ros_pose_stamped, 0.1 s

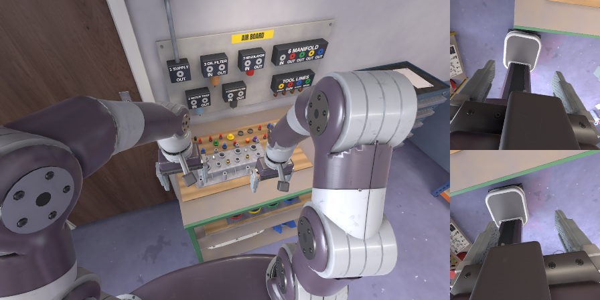R 337 -238 251, 0 0 -100, 0 -100 0, 94. L 349 16 346, 0 0 -100, 0 -100 0, 94. Base. Camera 16 -17 849, 63 -15 -76, -23 -97 0
right_pose: {position: {x: 0.3375, y: -0.2381, z: 0.2512}, orientation: {x: 1.000, y: 0.000, z: 0.000, w: 0.000}}
right_gripper: {position: 0.0940}
left_pose: {position: {x: 0.3491, y: 0.0161, z: 0.3457}, orientation: {x: 1.000, y: 0.000, z: 0.000, w: 0.000}}
left_gripper: {position: 0.0940}
base: {forward: 0.0000, left: 0.0000, turn_left: 0.000}

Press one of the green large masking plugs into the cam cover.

right_pose: {position: {x: 0.3376, y: -0.2378, z: 0.2513}, orientation: {x: 1.000, y: 0.000, z: -0.001, w: 0.000}}
left_pose: {position: {x: 0.3492, y: 0.0165, z: 0.3457}, orientation: {x: 1.000, y: 0.000, z: -0.001, w: 0.000}}
base: {forward: 0.0230, left: -0.0467, turn_left: 0.008}
